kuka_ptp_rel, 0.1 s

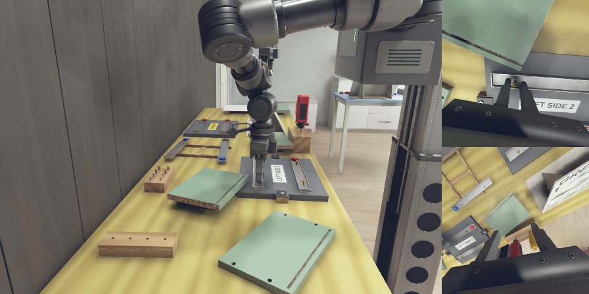R joints 130 59 -126 138 -75 12 -1, 366 -373 290, 0 0 -100, -25 -97 0, 64. L joints 82 12 -122 116 -63 -21 6, 364 119 41, 0 0 -100, -9 -100 0, 20. Torso joints 795. Base. Camera 335 979 396, 16 -94 -30, -99 -17 0

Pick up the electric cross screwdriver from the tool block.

L: PTP_REL {A1 0.95, A2 0.35, A3 0.37, A4 1.32, A5 -0.56, A6 0.47, A7 0.90}
